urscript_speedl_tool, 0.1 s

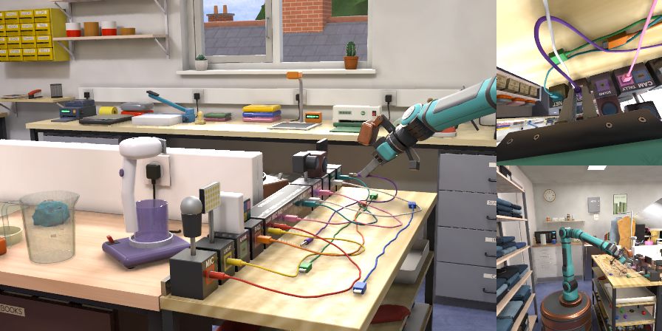R 340 388 1828, -61 70 36, -50 0 -86, 11. Base. Camera 471, 0 19 98, 100 3 0

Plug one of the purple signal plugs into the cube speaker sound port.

speedl(in_tool([-0.009, 0.054, 0.099, -0.07, 0.08, -0.15]), a=5)
rq_move(254)
set_base([0.000, 0.000, 0.00])
